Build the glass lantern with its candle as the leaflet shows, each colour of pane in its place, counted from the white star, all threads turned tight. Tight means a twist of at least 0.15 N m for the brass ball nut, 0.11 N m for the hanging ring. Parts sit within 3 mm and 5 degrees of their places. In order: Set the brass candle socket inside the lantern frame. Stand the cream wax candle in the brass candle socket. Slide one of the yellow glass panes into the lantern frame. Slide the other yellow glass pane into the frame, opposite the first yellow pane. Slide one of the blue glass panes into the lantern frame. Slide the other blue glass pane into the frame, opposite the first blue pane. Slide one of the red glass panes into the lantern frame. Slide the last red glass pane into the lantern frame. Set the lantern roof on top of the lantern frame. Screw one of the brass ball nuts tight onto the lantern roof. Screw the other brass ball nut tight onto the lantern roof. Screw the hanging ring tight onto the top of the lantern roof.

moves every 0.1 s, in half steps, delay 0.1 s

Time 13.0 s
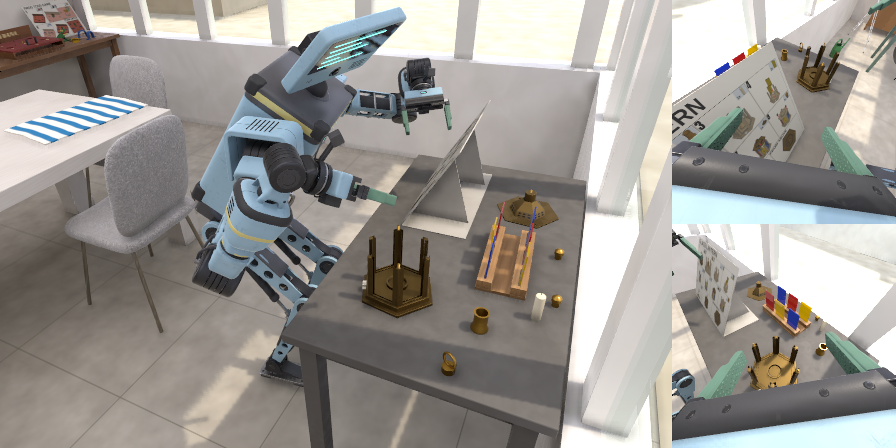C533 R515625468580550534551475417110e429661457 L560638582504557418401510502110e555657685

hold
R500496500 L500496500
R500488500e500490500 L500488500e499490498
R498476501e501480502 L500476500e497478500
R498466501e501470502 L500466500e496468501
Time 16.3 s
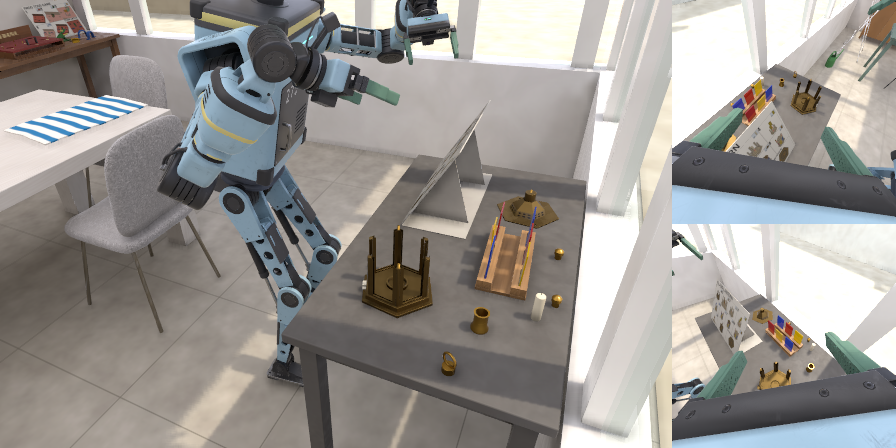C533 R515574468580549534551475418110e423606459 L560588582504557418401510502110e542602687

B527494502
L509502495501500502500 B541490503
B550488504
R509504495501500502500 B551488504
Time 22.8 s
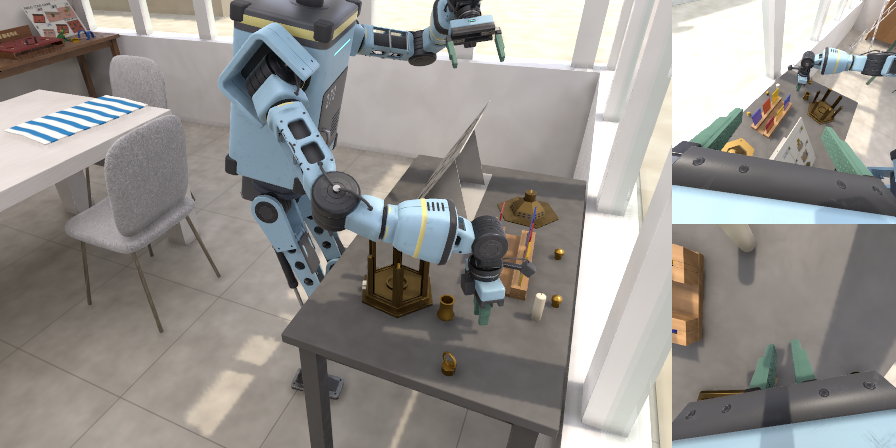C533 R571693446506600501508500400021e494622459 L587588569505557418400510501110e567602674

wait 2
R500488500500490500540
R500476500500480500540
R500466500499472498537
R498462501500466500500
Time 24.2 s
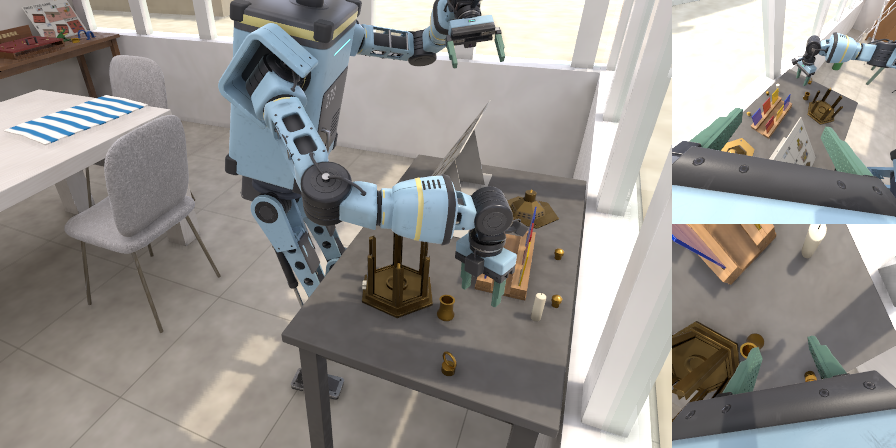C533 R568674445505600504569500428065e488613452 L587588569505557418400510501110e567602674

R464496491500464500500
R462498492500464500500
R465500495500462500500
R470500501501462502500
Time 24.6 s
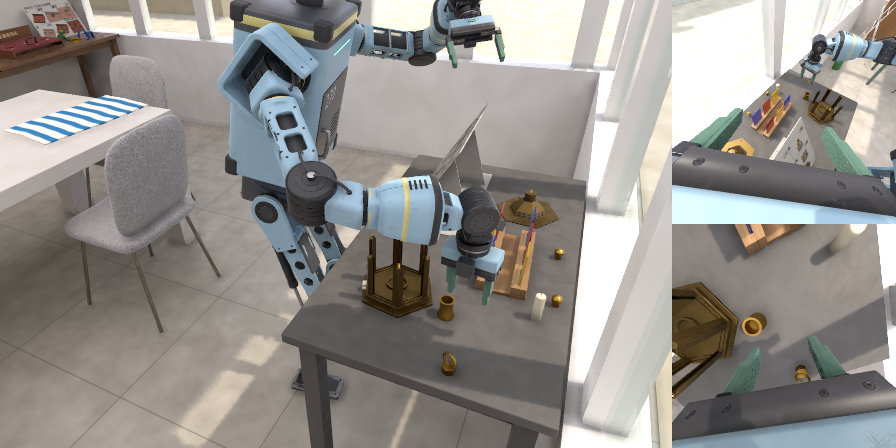C533 R561674444504600505584500446065e483611449 L587588569505557418400510501110e567602674

R475502510501464502500
R480500519500464500500
R486500527500464500500
R491500533500462500500
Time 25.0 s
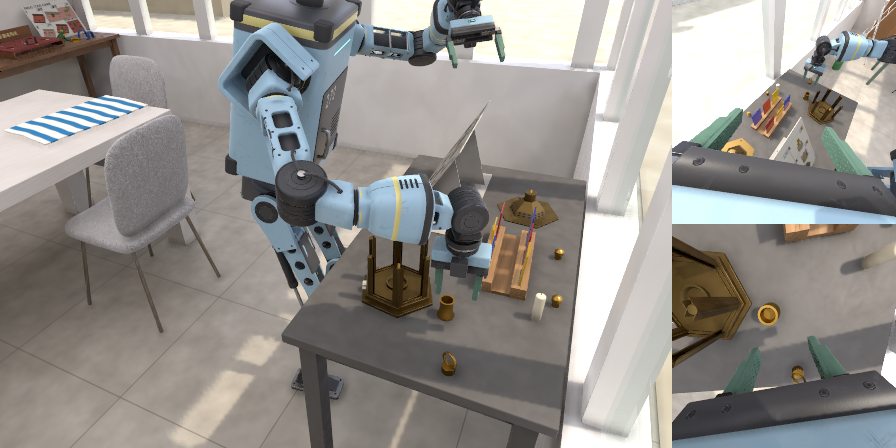C533 R556674446502600506596500472065e478610447 L587588569505557418400510501110e567602674

R494502536500462500500
R496504537500464500500
R498508533501464502500
R496514527501464502500
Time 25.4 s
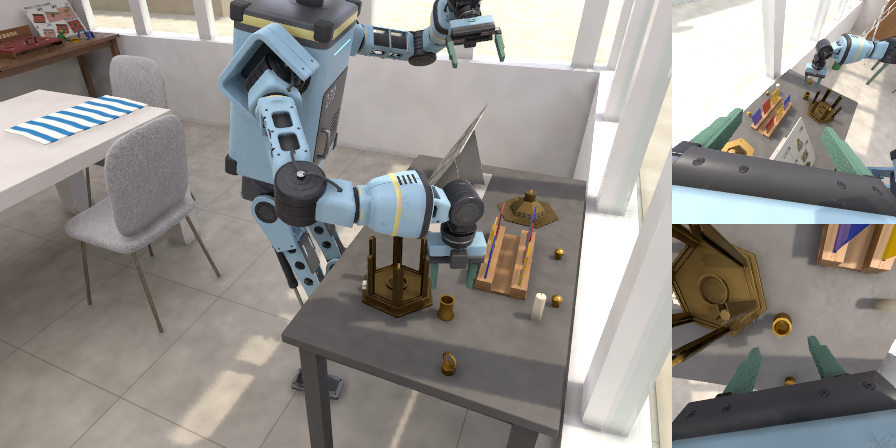C533 R555675455500600507600500503065e478610447 L587588569505557418400510501110e567602674

R498522520500464500500
R499528514500464500500
R501526507502470499500
R500520503502478499500
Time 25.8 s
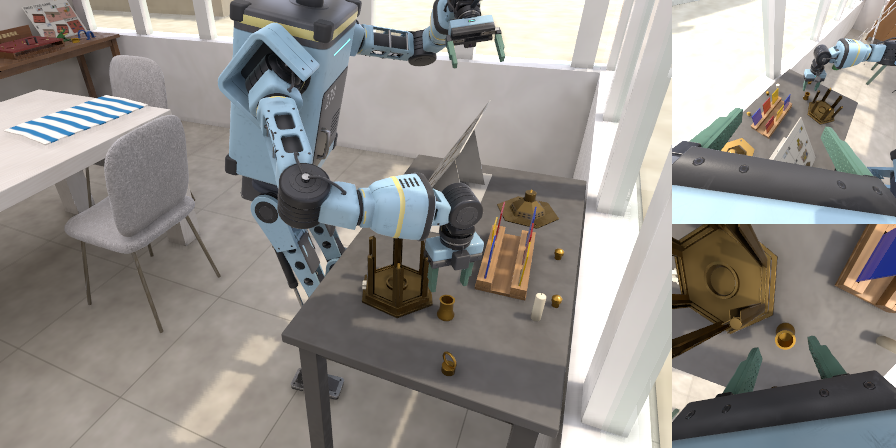C533 R554679458498600507597500526065e479612448 L587588569505557418400510501110e567602674

R499512498500488500500
hold
R500500500
hold
R500504500
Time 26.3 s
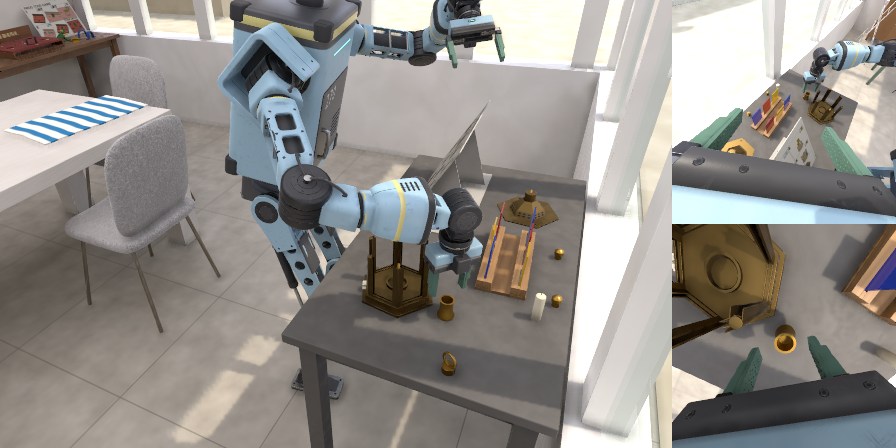C533 R554682458498600507594500533065e479613449 L587588569505557418400510501110e567602674

R502524496
R503546495
R502552496
R500544497
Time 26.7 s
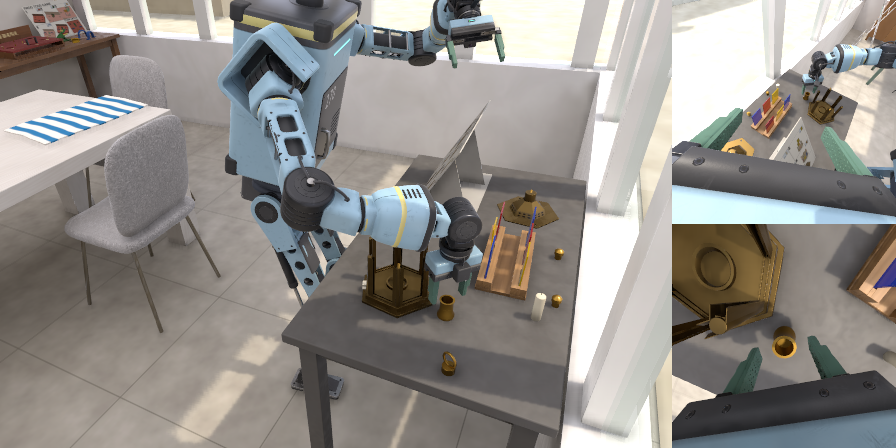C533 R554688457498600507594500533065e480614450 L587588569505557418400510501110e567602674

R500526500
hold
hold
R500500500500500500460
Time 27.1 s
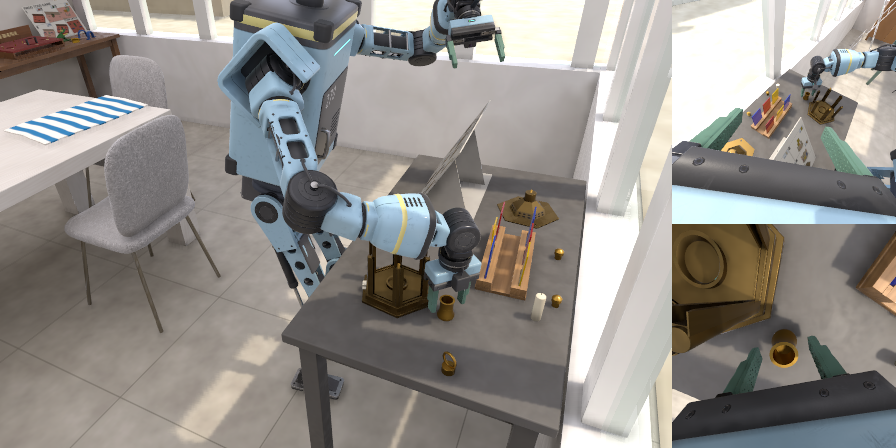C533 R555693457498600507594500533065e481617451 L587588569505557418400510501110e567602674

R500500500500500500460
R500500500500500500460
R500500500500500500473
hold
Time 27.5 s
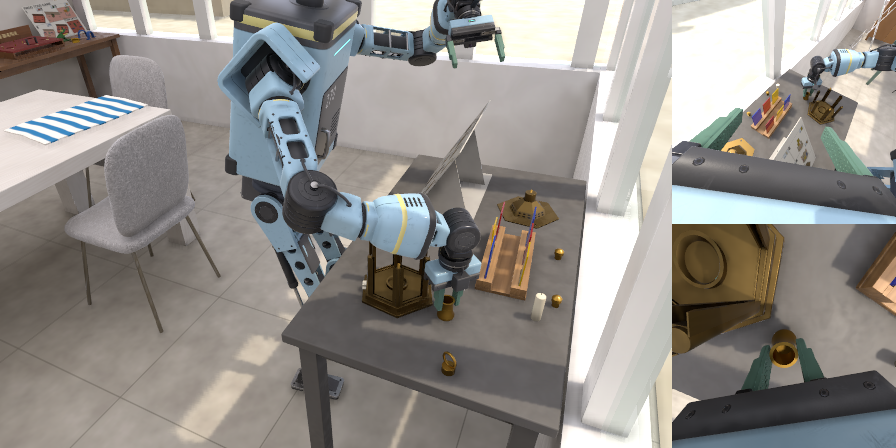C533 R554693457498600507594500533031e481617451 L587588569505557418400510501110e567602674

hold
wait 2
R500474500500502500500
R500446500500504500500
R502420499500512500500
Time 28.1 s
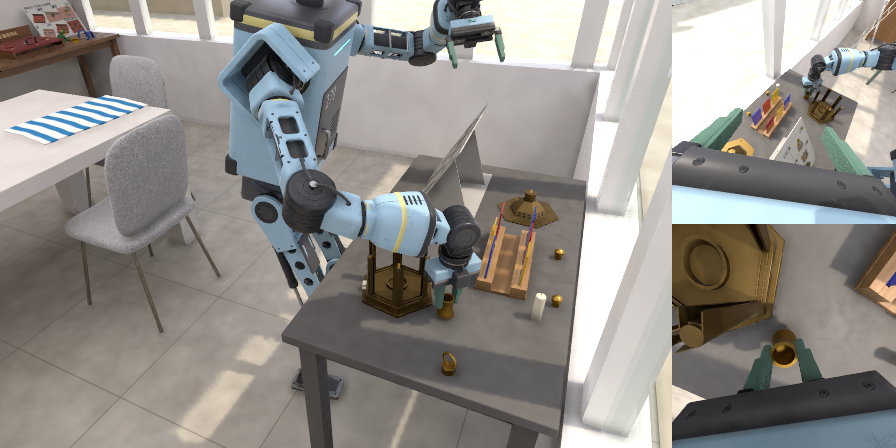C533 R555687457498600507595500532031e480615450 L587588569505557418400510501110e567602674

R501408502500520500500
R501398502500528500500 L500500500
R501396502500532500500
R501398504501534502500
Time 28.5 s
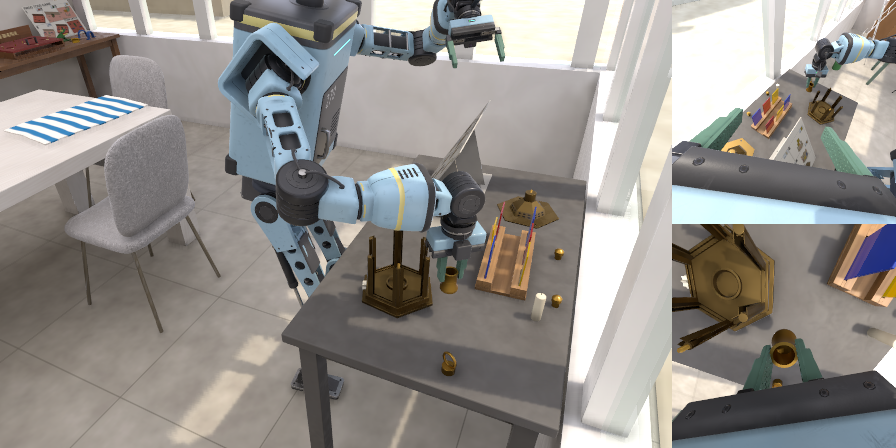C533 R555666457500600506599500513031e478607446 L587588569505557418400510501110e567602674

R497402513501534502500
R494414528500534500500
R490432544500536500500
R481460568501536502500
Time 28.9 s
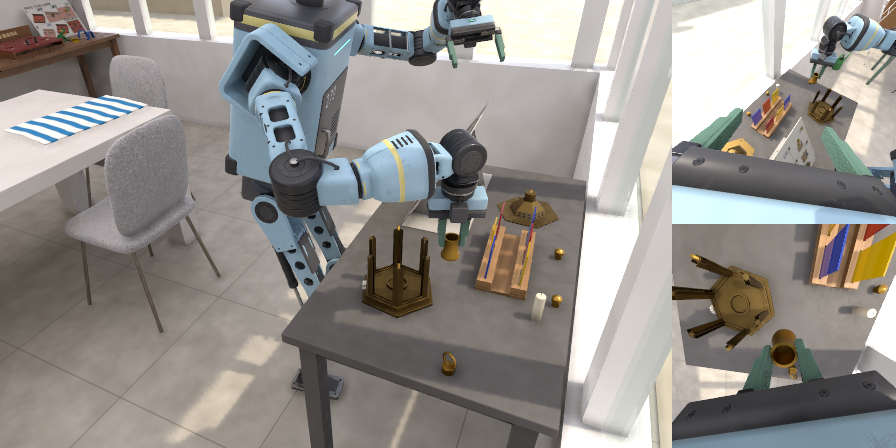C533 R554648463501600507599500487031e478602445 L587588569505557418400510501110e567602674

R469482582500536500500
R447496574500534500500
R428500557502536499500
R411506534503536500500
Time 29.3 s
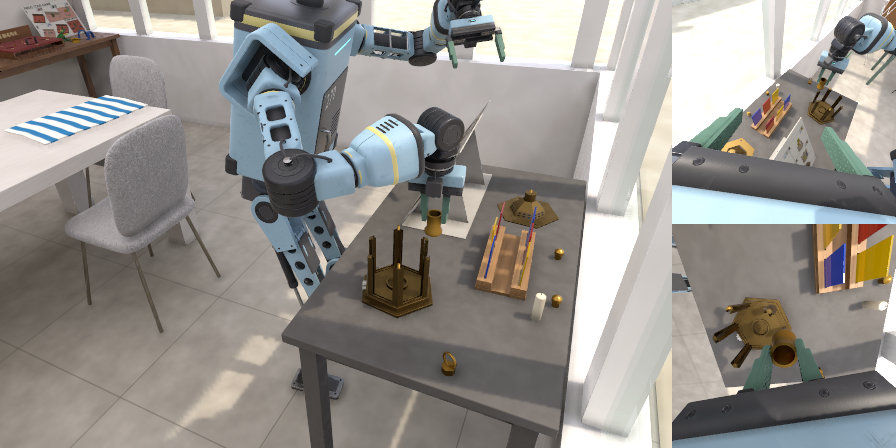C533 R543646478503600506592499462031e471601443 L587588569505557418400510501110e567602674

R410514517501534502500
R437542508501530502500
R468572503501522502500
R490586500501512502500
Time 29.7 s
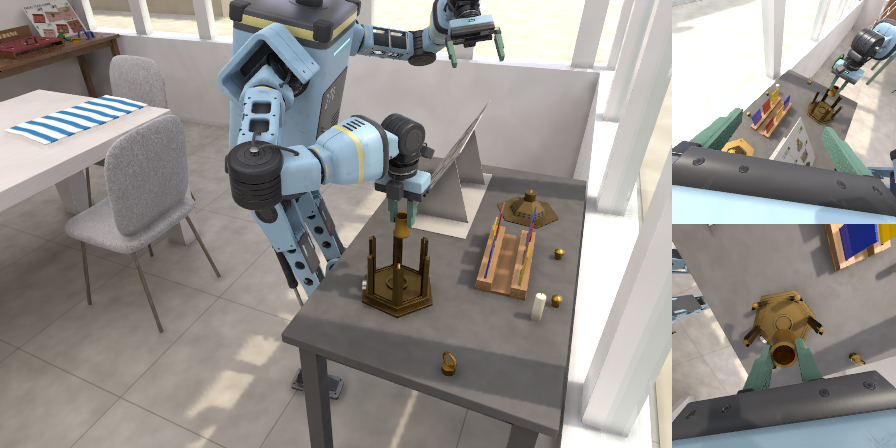C533 R530652481504600506583500444031e460596441 L587587569505557418400510501110e567602674

R497584500500506500500
R500584500
R499582498
R499566498
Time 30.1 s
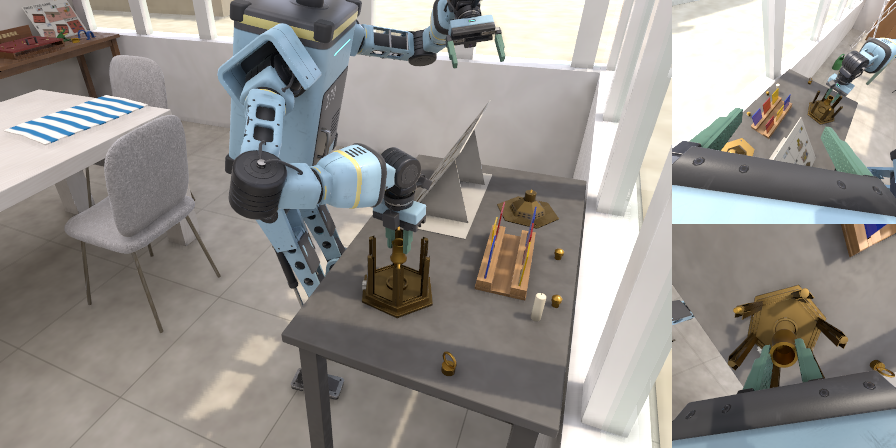C533 R529673480504600506580500440031e459603443 L587588569505557418400510501110e567602674

R500548500
R500526500
R500508500
hold
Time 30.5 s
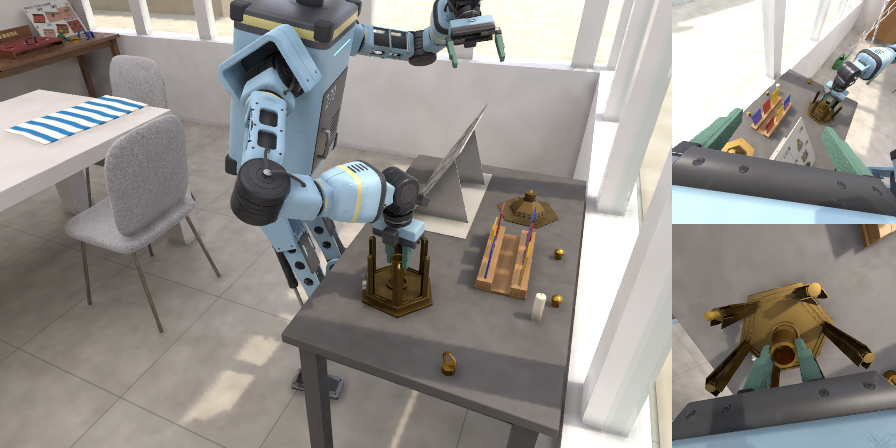C533 R529680480504600505580500441031e460606444 L587587569505557418400510501110e567602674

hold
R499512498
R499524498
R499528498
R499522498
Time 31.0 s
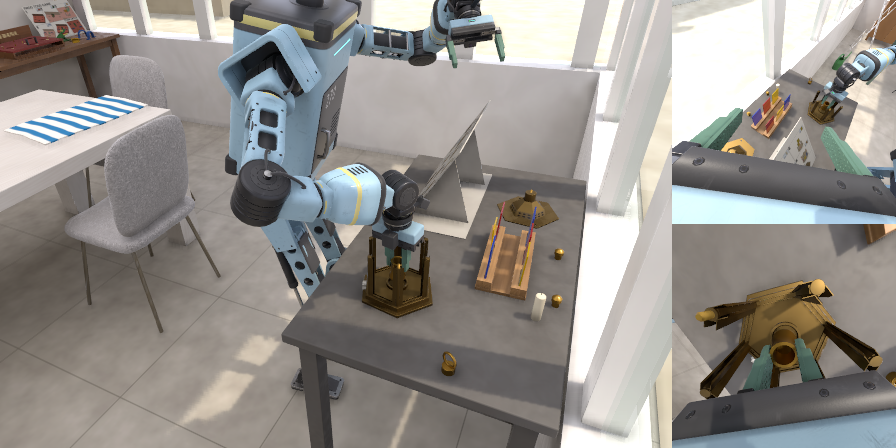C533 R529683480504600506580500440031e460608444 L587588569505557418400510501110e567602674

R500520500
R500520500
R500512500
hold
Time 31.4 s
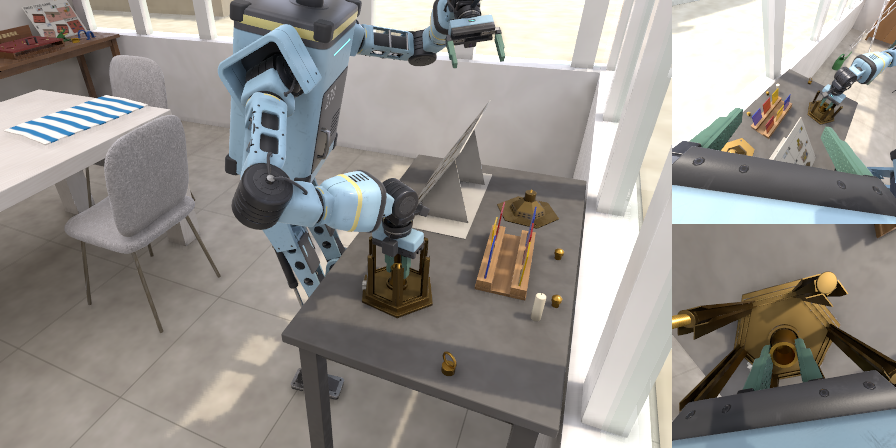C533 R529687480504600506580500440031e460609445 L587588569505557418400510501110e567602674

hold
R500500500
R500500500500500500517
hold
hold
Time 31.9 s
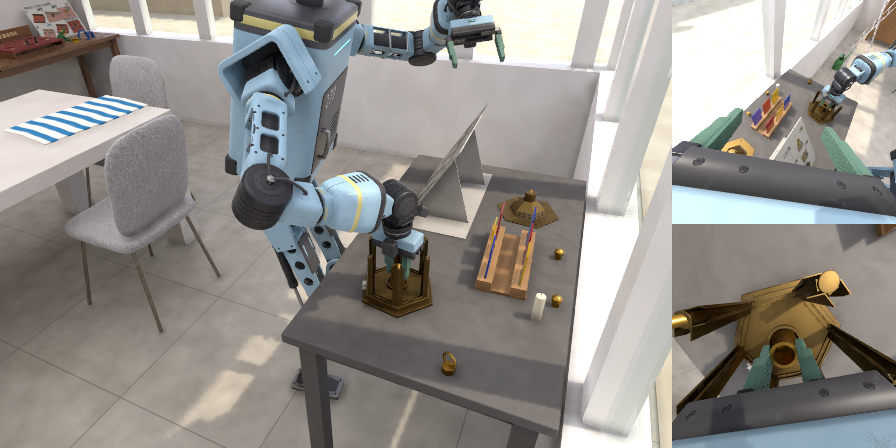C533 R529687480504600506580500440046e460609445 L587588569505557418400510501110e567602674

R500498500
R500494500
R500468500
R500440500
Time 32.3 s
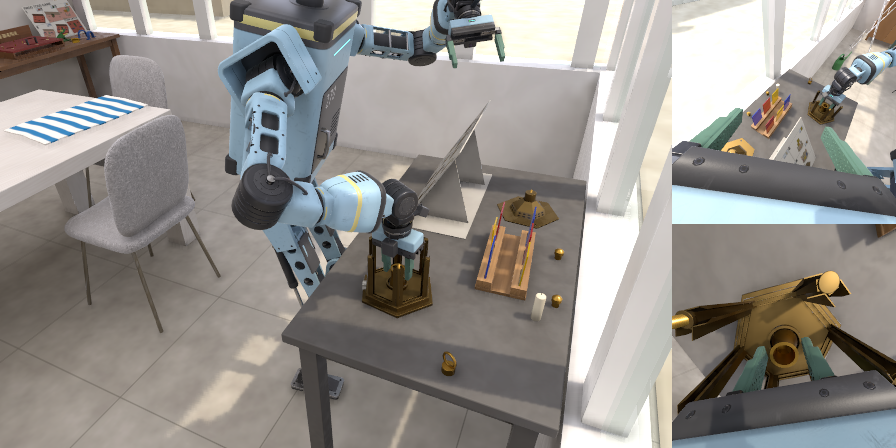C533 R529687480504600506580500440048e460609445 L587588569505557418400510501110e567602674

R501412502
R506398498500502500507
R531408490503510497500
R562428481508520494500
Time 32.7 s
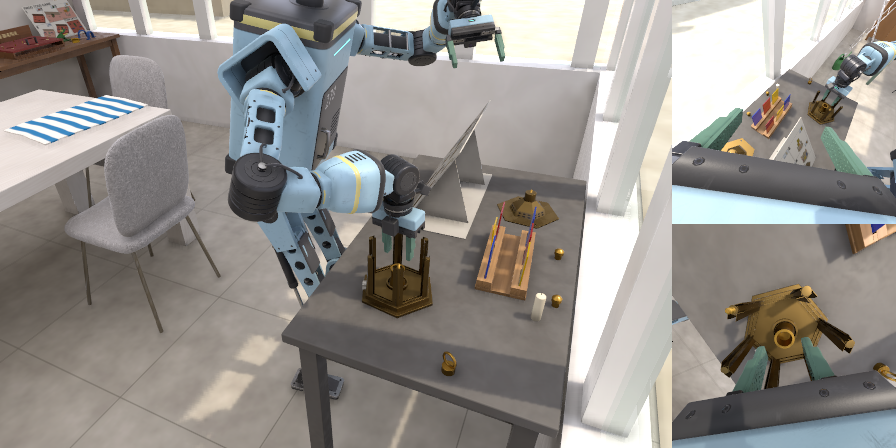C533 R530667480505600505580499439055e459601442 L587587569505557418400510501110e567602674

R589448473511526491500
R603464468512530490500
R607478467511530488500
R609488465510532487500
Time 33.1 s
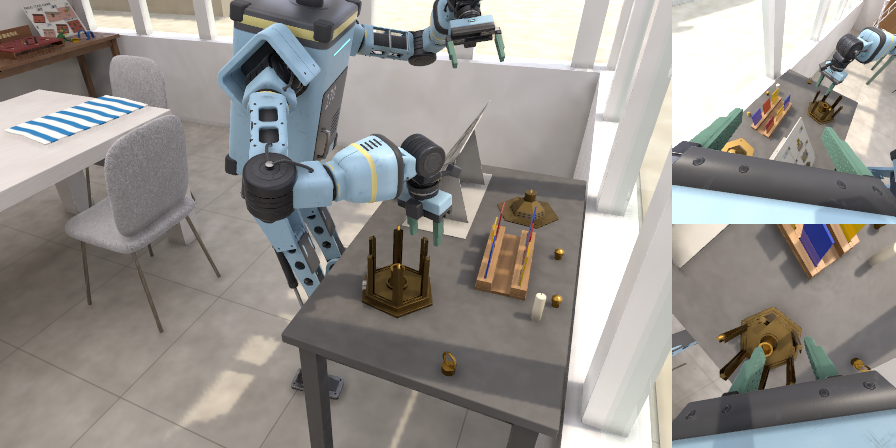C533 R546657475512599511568500427055e467604443 L587588569505557418400510501110e567602674

R612494463509532485500
R612500463509532485500e563520520
R612508463507532484500
R607520464506532482500
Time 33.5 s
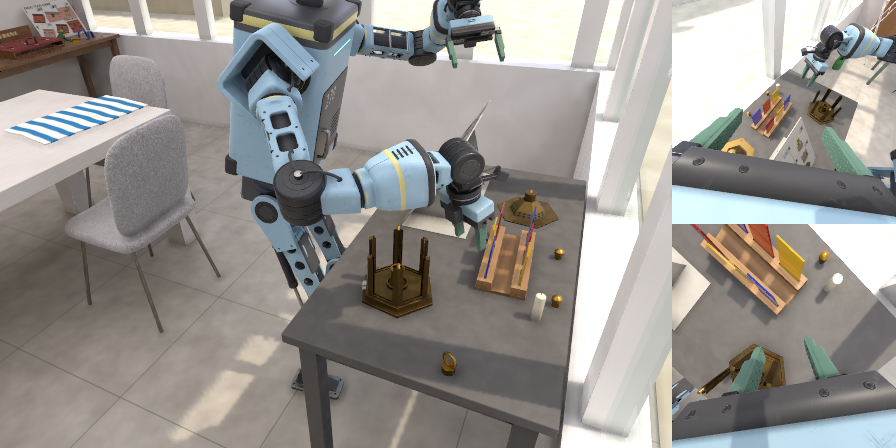C533 R573656466526596514547501412055e484611449 L587588569505557418400510501110e568602674

R600540464503534482500
R591560466503534482500
R583576468503532482500
R572578472502530483500
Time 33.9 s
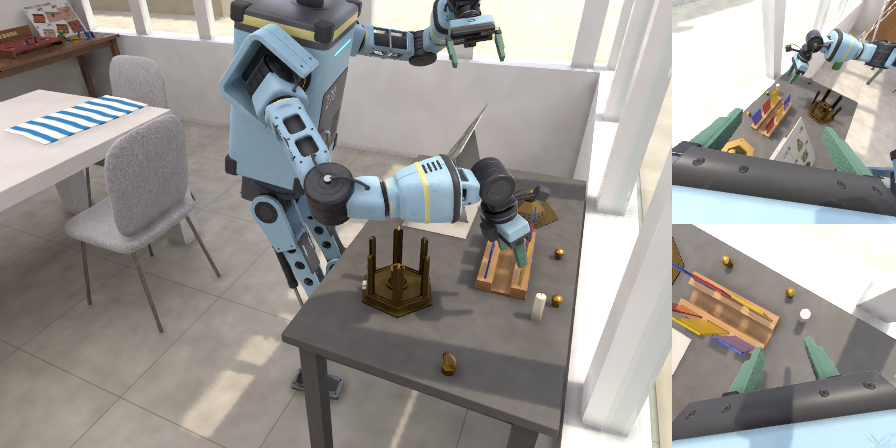C533 R593665459540591510524500403055e495617457 L587588569505557418400510501110e568602674

R555568478501526486500
R539550484500520490500
R521528491498510494500
hold
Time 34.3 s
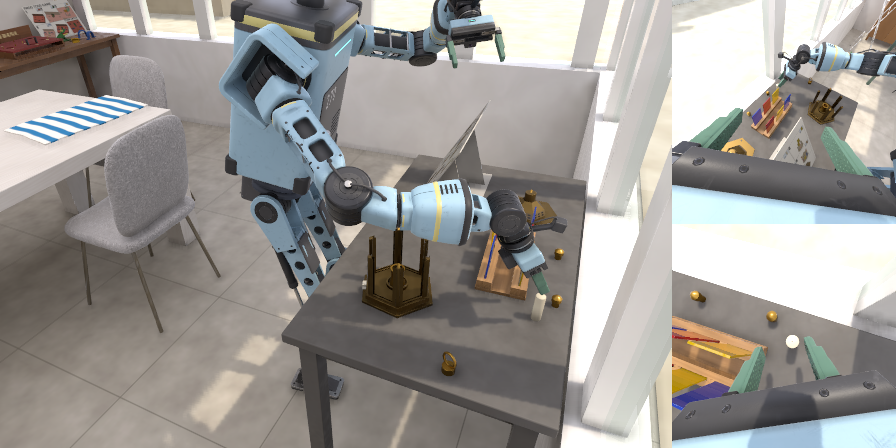C533 R604678455548587504508501400055e502621463 L587588569505557418400510501110e568602674

hold
hold
R499502498
hold
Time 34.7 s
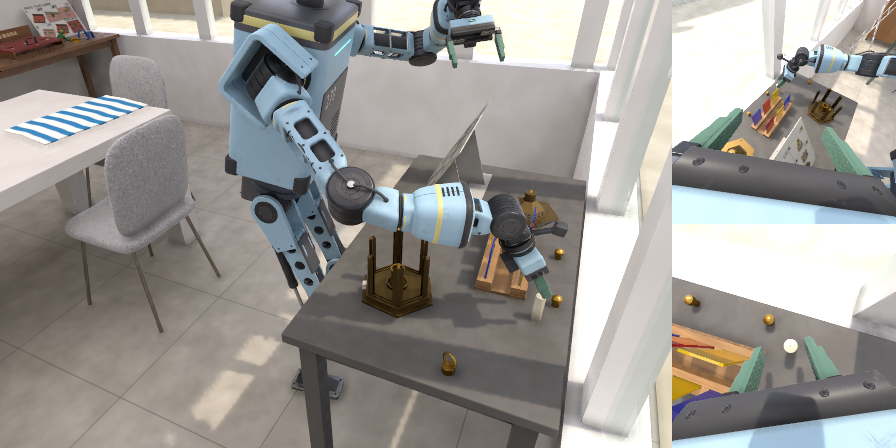C533 R604678455549587504508500400055e501622463 L587588569505557418400510501110e568602674

hold
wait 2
R508512491
R514526486502500499500
R512538493
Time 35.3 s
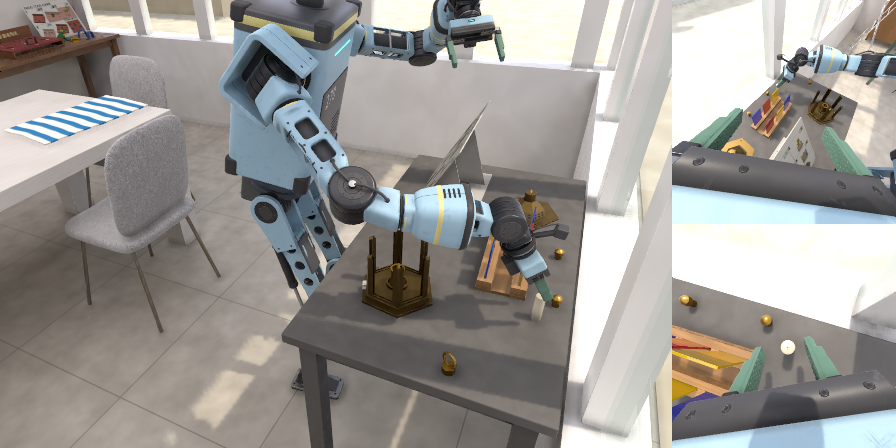C533 R606681453549587504508500400055e504622465 L587588569505557418400510501110e568602674

R506540498
R500538500
R499530498
R500518500
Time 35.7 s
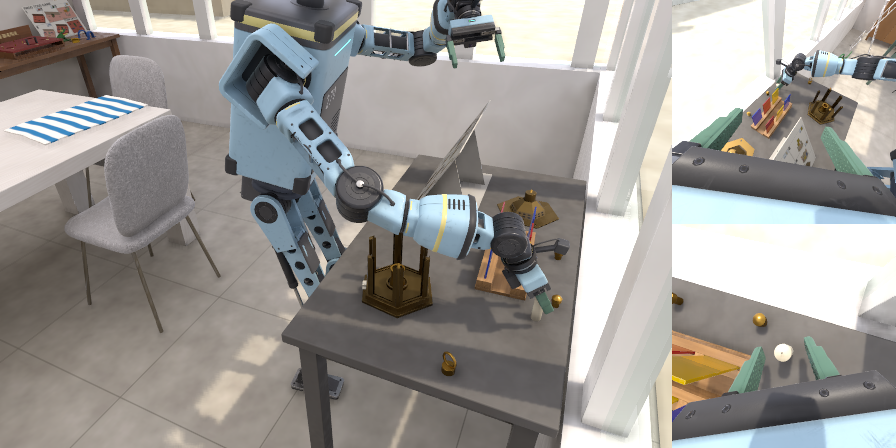C533 R606689452549587504508500400055e506624468 L587588569505557418400510501110e568602674

hold
hold
R500500500500500500460
R500500500500500500460
R500500500500500500460
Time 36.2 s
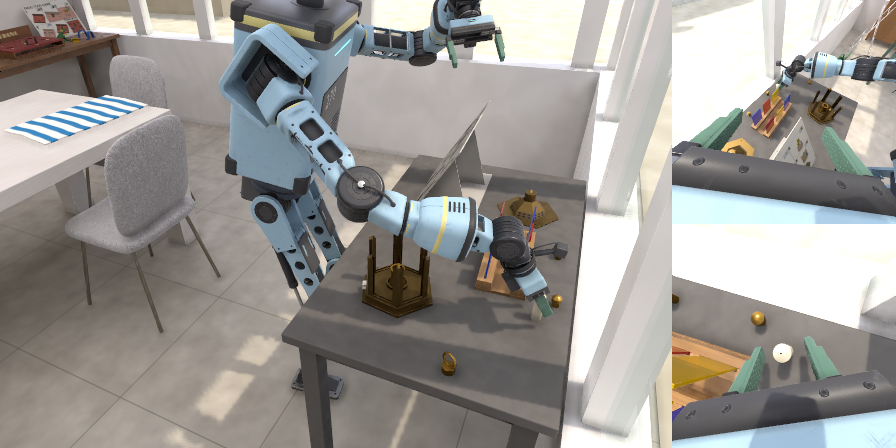C533 R606690453550587504508500400055e506624469 L587587569505557418400510501110e568602674

R500500500500500500468
hold
hold
hold
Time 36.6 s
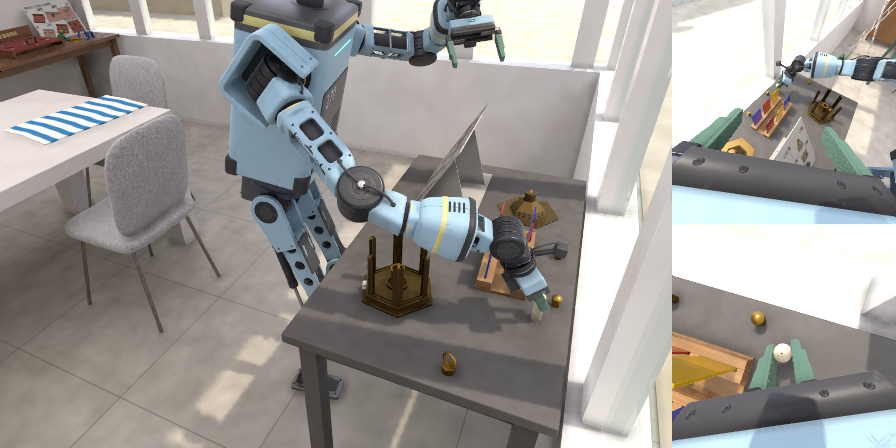C533 R606690453550587504508500400021e506624469 L587588569505557418400510501110e568602674

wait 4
R500500503
hold
R500500500
hold
R500496500
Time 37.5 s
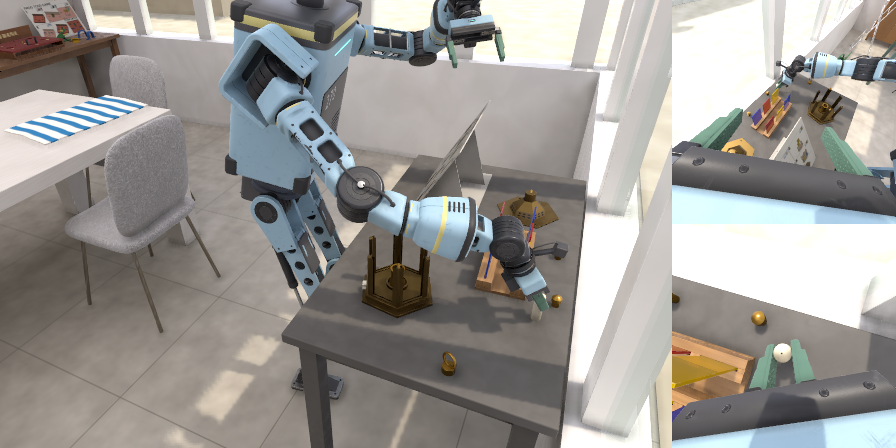C533 R606690453550587504508500400021e506624469 L587588569505557418400510501110e568602674

R500472500
R500446500
R500422500
R500408500
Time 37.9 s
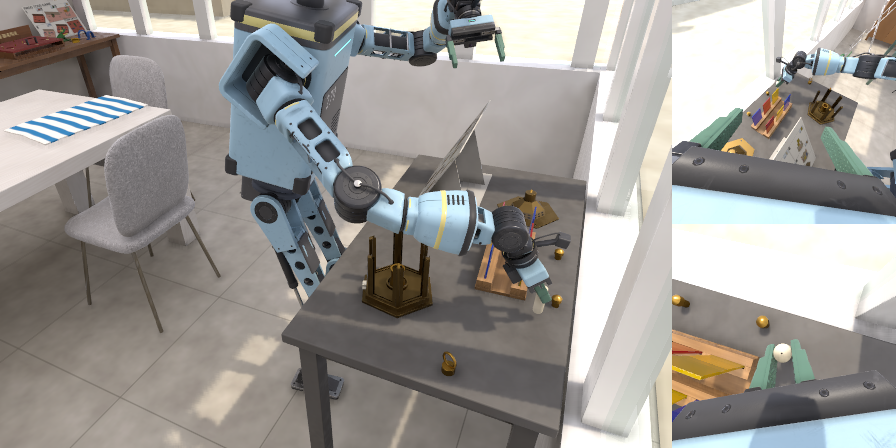C533 R606679453550587504508500400021e504621465 L587587569505557418400510501110e568602674

R502396499500500500500
R501394502
R501394502
R500402500
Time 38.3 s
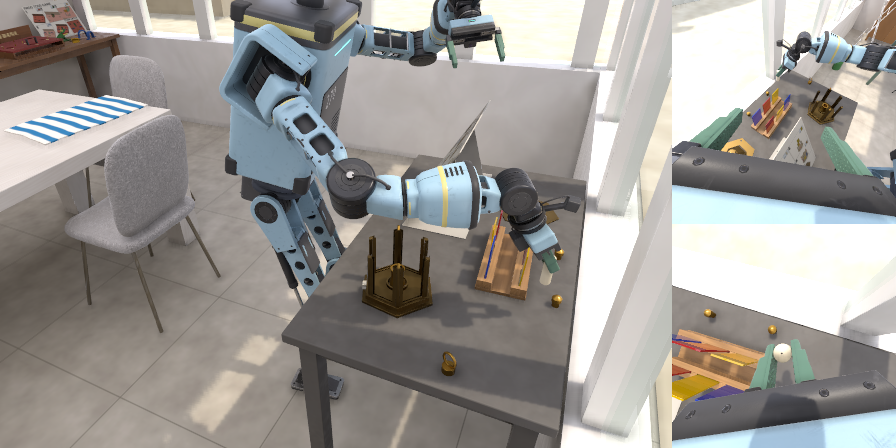C533 R607657453550587504507500400021e502613459 L587588569505557418400510501110e568602674

R500440500
hold
hold
hold
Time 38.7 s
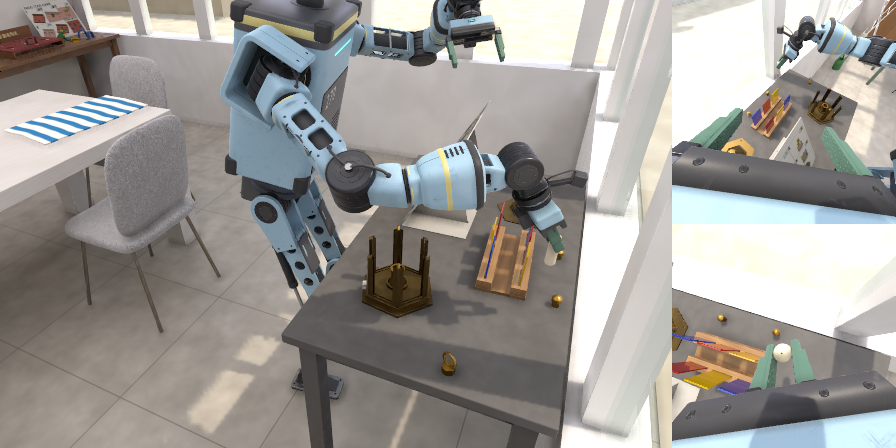C533 R607649453550587504507500400021e503610458 L587588569505557418400510501110e568602674

hold
hold
B500500494
B500500484
B501500471
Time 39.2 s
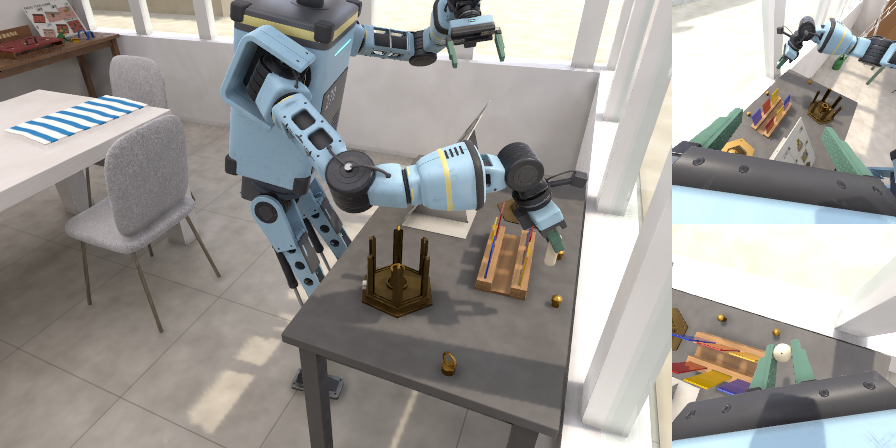C533 R605649451550587503506500400021e500610457 L587588568504557418400510502110e569602672

B502500460
B503500450
B503501442
B503501434
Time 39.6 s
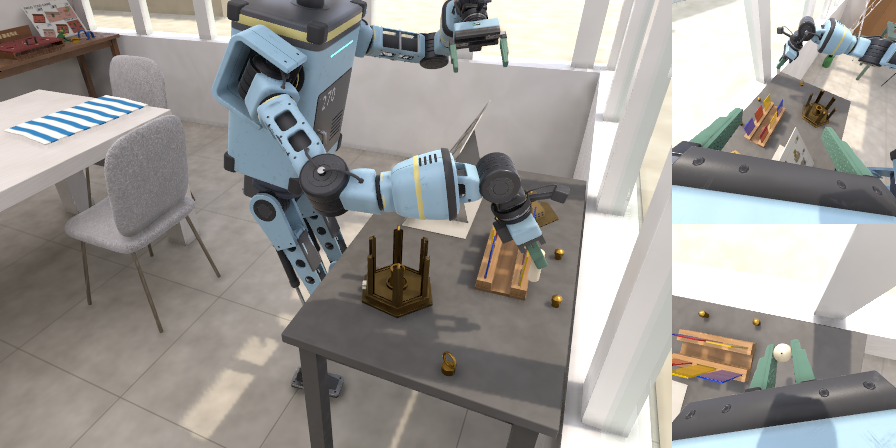C533 R588649435550587497494500400021e483610454 L585588553493557418402510515110e582602657

B503500428
B503500424
B503500421
B504500421
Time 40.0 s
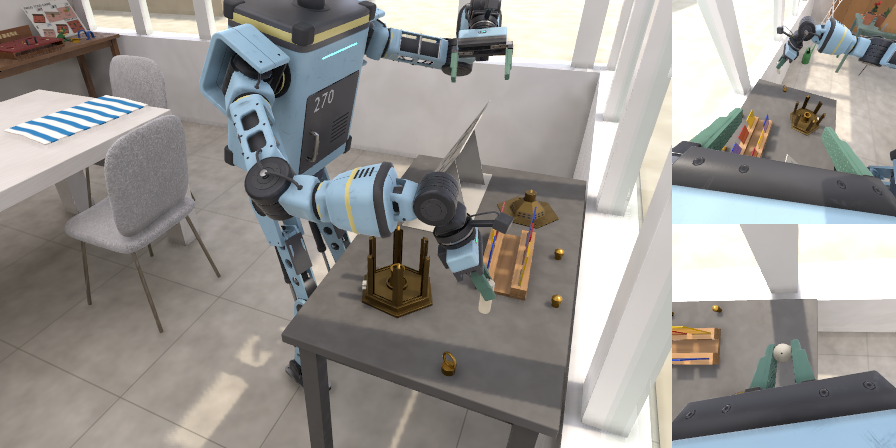C533 R554649413548587486472500404021e454610455 L576588529476557421407510536110e596602630

B504500423
B503500426
B503500431
B503501438
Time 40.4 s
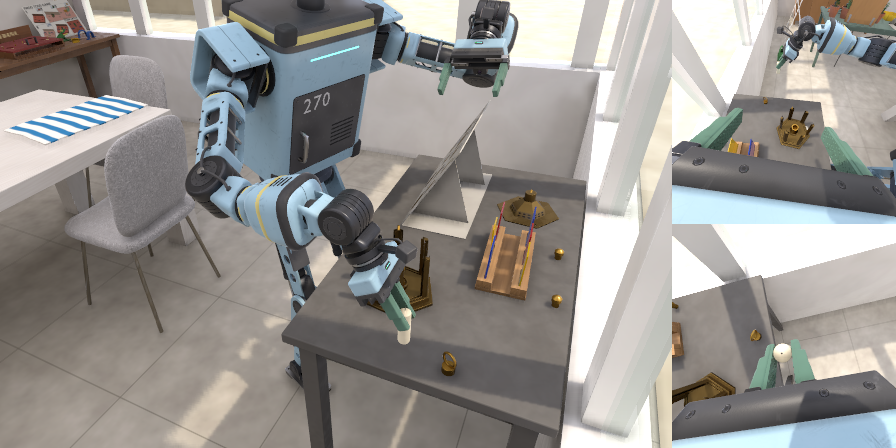C533 R514649398544587476451500413021e427611461 L562588506459557429418510556110e604602601

B502501447
B502500456
B502500466
B501500478
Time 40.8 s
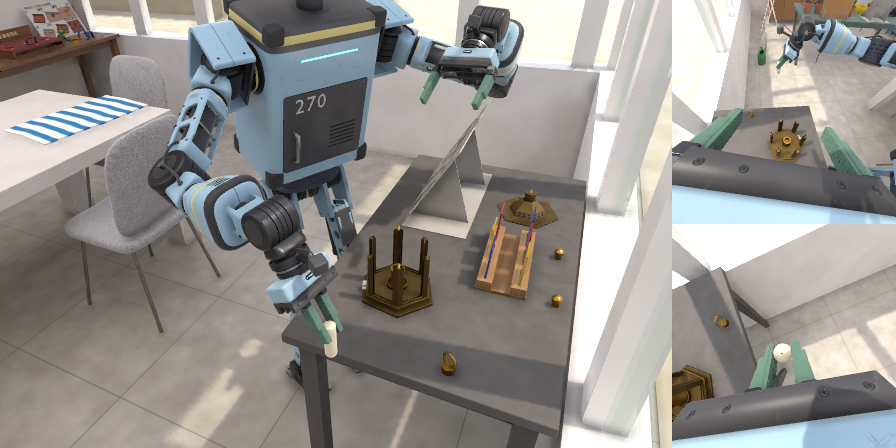C533 R486649394540587469439500421021e412610468 L550588493448557436427510568110e606602582

B500500490
hold
hold
hold
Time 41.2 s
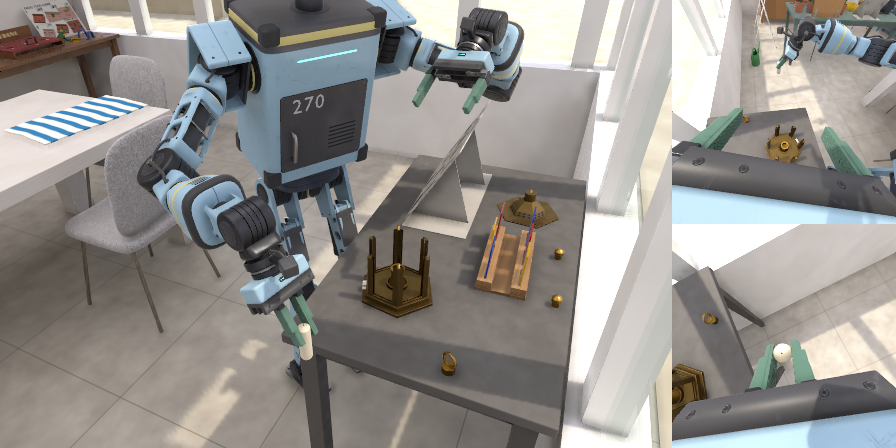C533 R481649394539587468436500423021e410610469 L548587491447557437429510570110e606602580

hold
hold
R500500500
hold
hold
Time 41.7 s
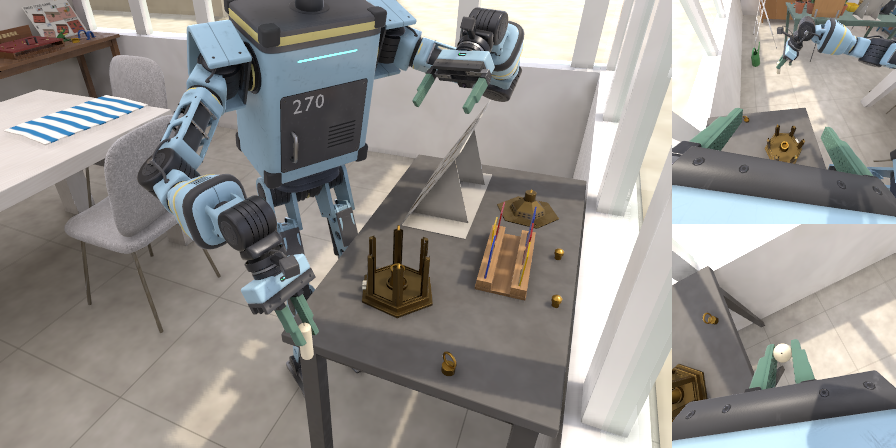C533 R481649394539587468436500423021e410610469 L548588491447557437429510569110e606602580

E505502
E526508
E558517
E592527
E614534
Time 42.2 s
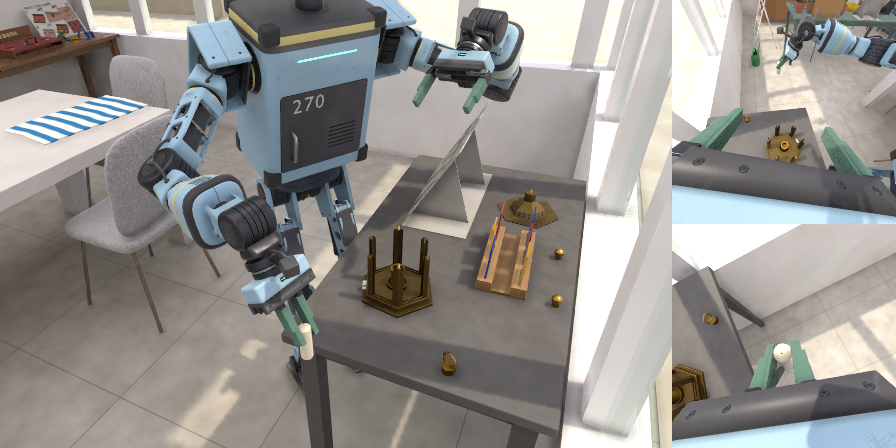C533 R481649394539587468436500423021e410610469 L548588491447557437429510569110e606602580

E619536
E605532
E573522
hold
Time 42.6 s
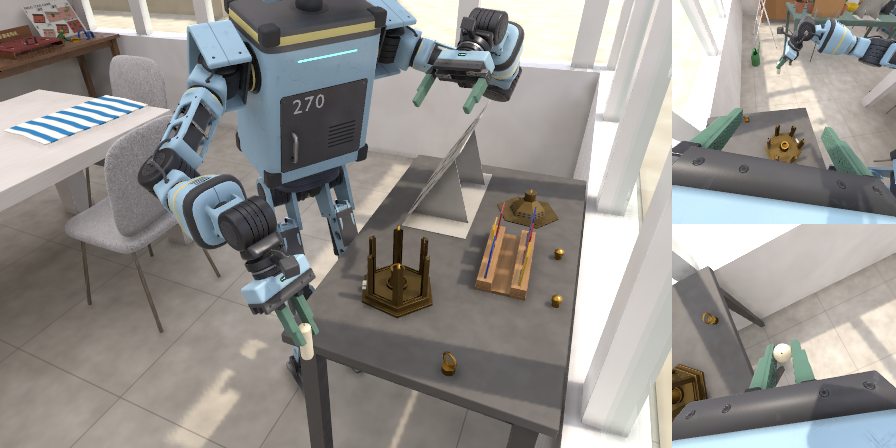C533 R481649394539587468436500423021e410611469 L548588491447557437429510569110e606602580

hold
hold
hold
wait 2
R501498504
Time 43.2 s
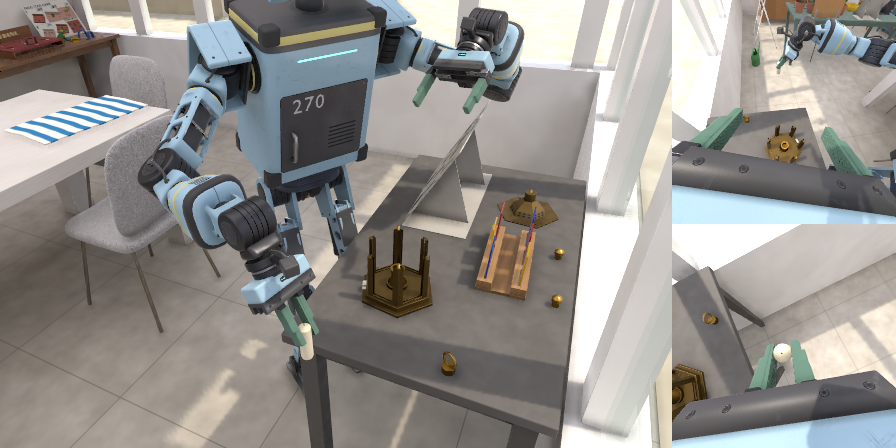C533 R481649394539587468436500423021e410610469 L548588491447557437429510569110e606602580

R515490525500498500500
R530482551500494500500
R545476576500490500500
R551474589500490500500
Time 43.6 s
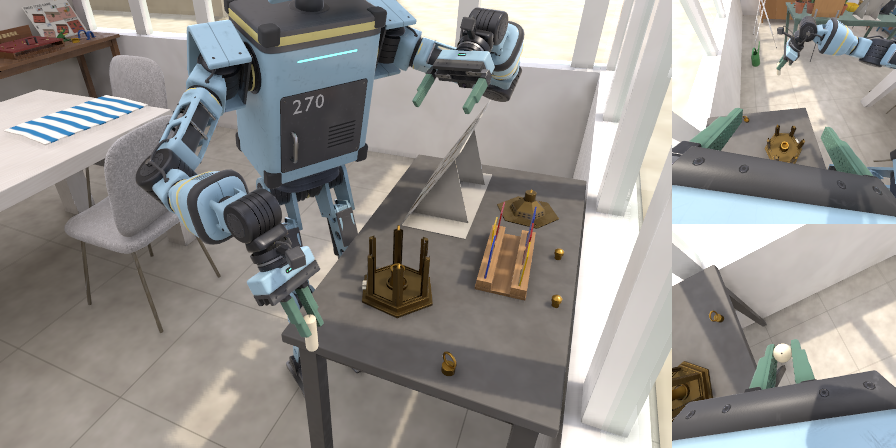C533 R485647401539587469439500421021e407611470 L548588491447557437429510570110e606602580

R553478596501490501500
R554482597503490500500
R555488596501488499500
R557494597500488500500
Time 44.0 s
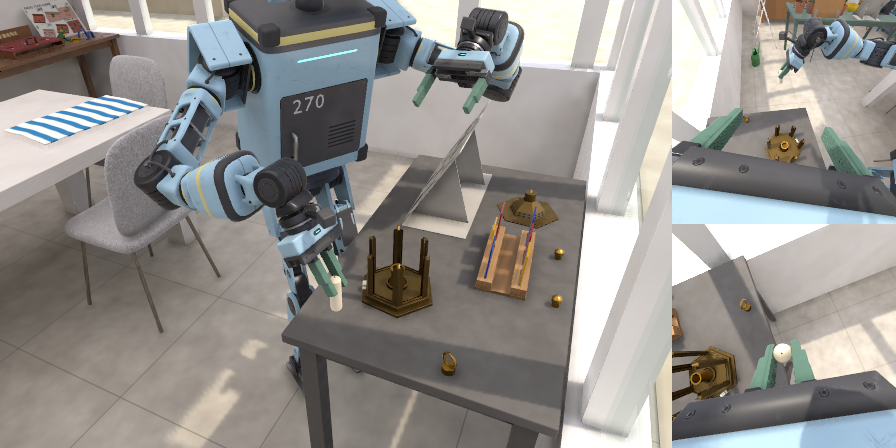C533 R497642421542587472444500417021e408613471 L548588491447557437429510570110e606602580

R557498597500490500500
R557500597500490500500
R555502596503488500500
R557502597503488500500
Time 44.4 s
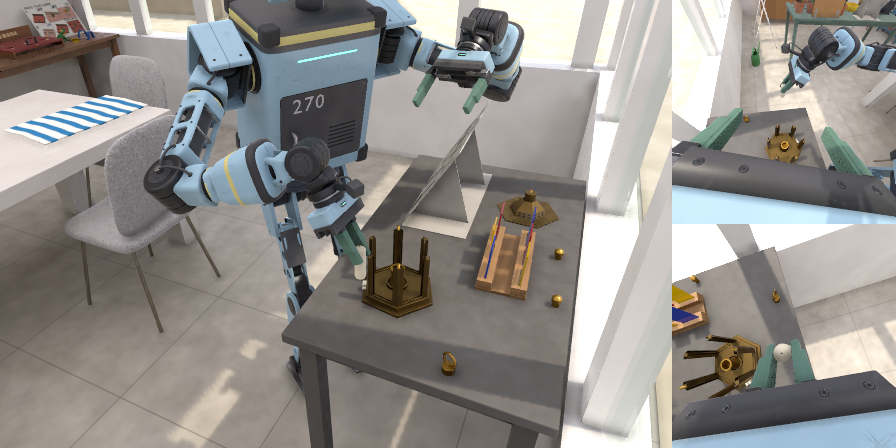C533 R508642439543587475450500413021e412616471 L548588491447557437429510570110e606602580

R555508596500490500500
R555514596500490500500
R554524594500488500500
R553532593500488500500
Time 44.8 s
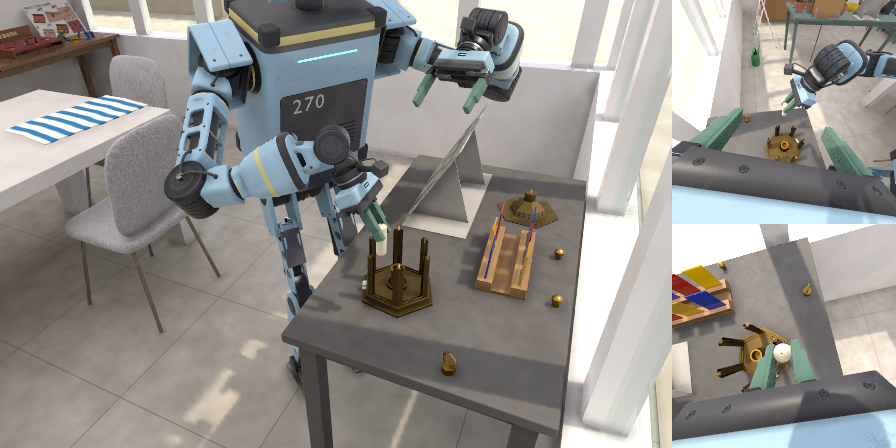C533 R521644463545587479459500409021e424621473 L548588491447557437429510570110e606602580

R546544583500490500500
R539558570500492500500
R525574542
R511580517
